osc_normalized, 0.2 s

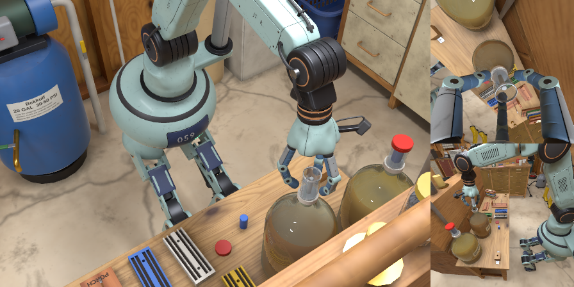R 550 -16 324, 21 -4 -98, 49 -86 14, 48, tips 0 -32 146, 28 16 146, -28 17 146. Base. Camera 939 -483 1094, -56 35 -75, 55 84 -1

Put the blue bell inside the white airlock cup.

[0.001, 0.001, 0.008, 0.000, 0.000, 0.000, 0.28, 0.000, 0.000, 0.000, 0.000, 0.000, 0.000, 0.000, 0.000, 0.000, 0.000, 0.000, 0.000]
